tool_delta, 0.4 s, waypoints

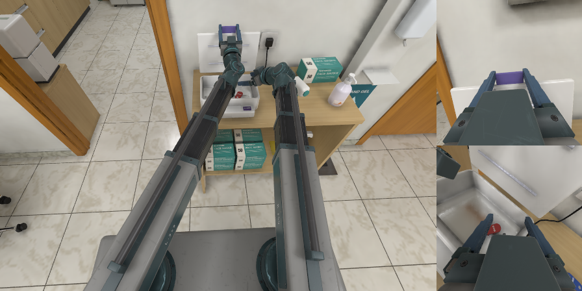R 131 591 784, -44 59 68, 76 -16 63, 72. L 44 404 870, -5 -20 98, 100 0 5, 60. Camera 1539, 0 82 57, 100 0 0

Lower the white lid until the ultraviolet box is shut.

R493576463461509527500 L502500493500500500496
